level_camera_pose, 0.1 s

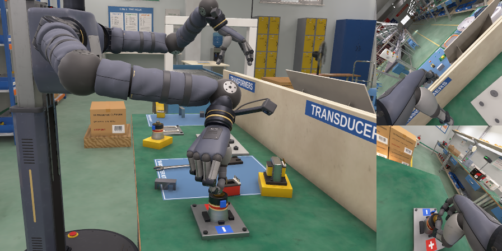R 64 294 624, 3 99 -15, -39 -13 -91, 5, tips 18 32 106, 18 59 108, 6 45 63, -10 43 56, -22 42 51. L 176 74 1305, 0 100 0, -100 0 2, 96, tips 15 12 123, 21 -106 124, 4 -106 125, -13 -107 122, -28 -104 102. Base. Camera 358, 1 24 97, 100 -2 0
R516574406503599485461487409005t500500500i500500500m500500500r500500500l500500500 L544519576500600500400500502096t500500500i500500500m500500500r500500500l500500500 B500500500

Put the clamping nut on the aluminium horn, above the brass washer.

R516574405508599489503489401007t500499500i500501500l501499501
